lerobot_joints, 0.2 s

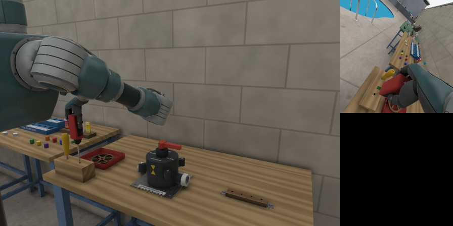R joints 62 12 -77 112 60 -69 7, 357 202 252, 3 1 -100, 6 100 2, 37, tips 15 19 125, 21 70 126, 4 72 125, -12 64 122, -28 66 109. Torso joints 840. Base. Camera -272 -641 538, 84 49 -24, 50 -86 -1
{"j1.pos": 61.8, "j2.pos": 11.7, "j3.pos": -76.6, "j4.pos": 112.1, "j5.pos": 60.3, "j6.pos": -68.6, "j7.pos": 6.7, "grip.pos": 39, "thumb_x.pos": 15.2, "thumb_y.pos": 18.7, "thumb_z.pos": 124.8, "index_x.pos": 21.2, "index_y.pos": 69.9, "index_z.pos": 125.5, "middle_x.pos": 4.1, "middle_y.pos": 71.5, "middle_z.pos": 125.3, "ring_x.pos": -12.1, "ring_y.pos": 63.5, "ring_z.pos": 121.7, "little_x.pos": -28.1, "little_y.pos": 65.9, "little_z.pos": 109.2, "t1.pos": 840.1, "forward.pos": 0.0, "left.pos": 0.0, "turn_left.pos": 0.0}

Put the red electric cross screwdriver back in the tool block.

{"j1.pos": 61.2, "j2.pos": 11.9, "j3.pos": -77.1, "j4.pos": 111.9, "j5.pos": 59.6, "j6.pos": -68.0, "j7.pos": 6.4, "grip.pos": 22, "thumb_x.pos": 16.7, "thumb_y.pos": 42.4, "thumb_z.pos": 119.5, "index_x.pos": 20.8, "index_y.pos": 57.1, "index_z.pos": 122.5, "middle_x.pos": 3.7, "middle_y.pos": 60.0, "middle_z.pos": 121.7, "ring_x.pos": -12.1, "ring_y.pos": 63.4, "ring_z.pos": 121.7, "little_x.pos": -28.0, "little_y.pos": 65.8, "little_z.pos": 109.2, "t1.pos": 840.3, "forward.pos": 0.1, "left.pos": -0.1, "turn_left.pos": 0.0}
